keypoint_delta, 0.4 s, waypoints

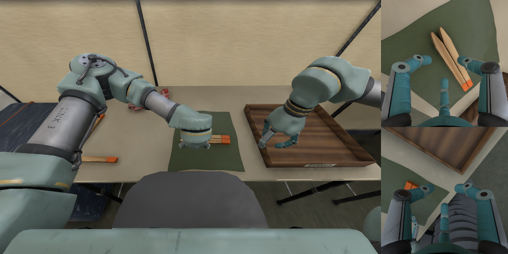R 282 386 255, 0 100 0, 0 0 -100, 47, tips 0 -32 147, 27 16 146, -27 16 146. L 17 460 311, 1 90 44, 3 -44 90, 59, tips 0 37 146, 32 -19 146, -32 -19 147. Base. Head 0 50. Camera 528, 0 77 64, 100 0 0

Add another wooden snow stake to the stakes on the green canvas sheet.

R499500500501500505501500496t500500500i500500500m500500500 L329484495498529461498500460t500500500i500500500m500500500 B500500500
